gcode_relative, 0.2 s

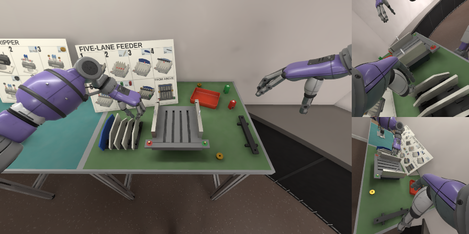R 446 -304 236, 0 0 -100, 65 76 0, 96, tips 15 -12 123, 21 106 124, 4 106 125, -13 107 122. L 519 168 84, 0 0 -100, 1 100 0, 5, tips 16 -37 123, 24 -57 124, 6 -58 124, -10 -40 65. Base. Head 0 50. Camera 159 0 503, 64 0 -76, 0 -100 0

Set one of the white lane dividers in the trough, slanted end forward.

T2 G91 G1 X0.0 Y0.0 Z0.0 A0.0 B0.0 C0.0 S2.8
T2 M100 (thumb) 0.3 -4.8 -1.1
T2 M100 (index) -0.4 2.4 -0.5
T2 M100 (middle) 0.1 2.2 -0.1
T2 M100 (ring) 0.1 0.0 -1.7
